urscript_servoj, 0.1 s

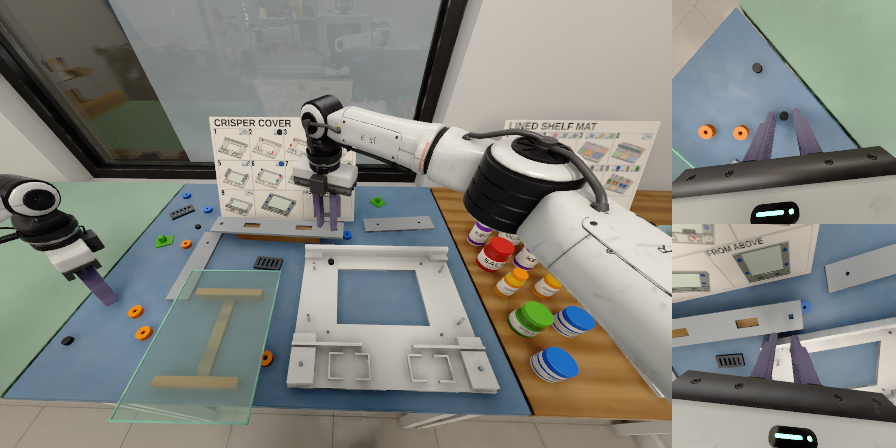R joints 91 -6 -92 46 -88 90 -109, 557 33 97, 0 0 -100, -33 -94 0, 24. L joints 94 78 -108 88 87 -85 -23, 388 533 24, -14 10 -99, 56 83 0, 31. Torso joints 378. Base. Camera 151 2 500, 71 2 -71, 2 -100 0
servoj([1.5908, -0.1023, -1.6036, 0.8024, -1.5317, 1.5638, -1.8984]) # right
rq_move(207) # right
servoj([1.6340, 1.3559, -1.8797, 1.5376, 1.5225, -1.4818, -0.4073]) # left
rq_move(193) # left
set_torso([0.378])
set_base([0.000, 0.000, 0.0000])

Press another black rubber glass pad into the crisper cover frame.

servoj([1.5908, -0.1013, -1.6033, 0.8041, -1.5316, 1.5636, -1.8976]) # right
servoj([1.6182, 1.3527, -1.8824, 1.5343, 1.5203, -1.4623, -0.4057]) # left
